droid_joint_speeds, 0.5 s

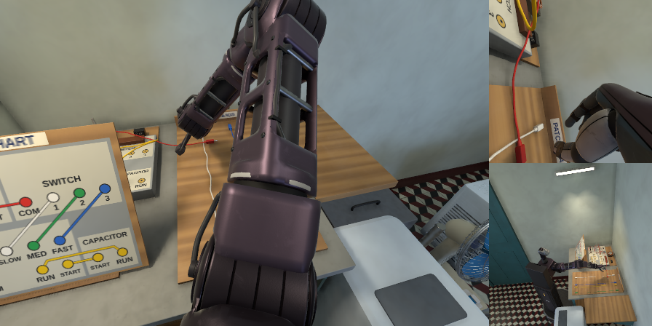R joints 5 124 -53 112 17 -48 98, 310 -635 108, -10 -61 -79, 80 -52 30, 12, tips 12 22 104, 13 56 105, 5 37 62, -8 34 56, -18 33 50. Torso joints 576. Base. Head -80 42. Camera 64 -86 484, 13 -73 -67, -98 -17 0

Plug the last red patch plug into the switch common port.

[-0.60, -0.10, 0.57, -0.49, 1.02, -0.19, -0.52, 0.86, 0.000, 0.000, 0.000, 0.000, 0.000, 0.000, 0.000, 0.000, 0.000, 0.000, 0.000, 0.000, 0.000, 0.000, 0.000, 0.000, 0.000, 0.000, 0.000, 0.00, 0.00]
